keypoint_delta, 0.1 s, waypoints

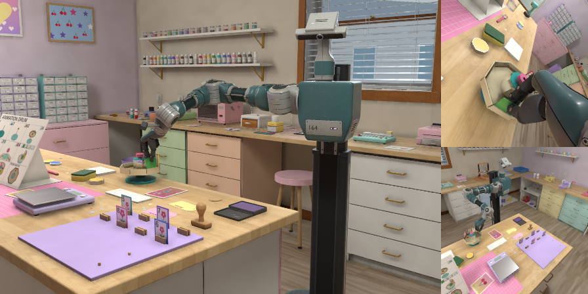R -286 350 1823, 1 99 14, -73 -9 68, 0, tips 15 40 124, 23 51 126, 6 52 125, -10 43 56, -22 42 51. Base. Camera 459, 0 16 99, 100 0 0

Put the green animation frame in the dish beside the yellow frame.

R507501508491502488491502489t502514495i498492497m499493497r501499501l500500500 B500500499
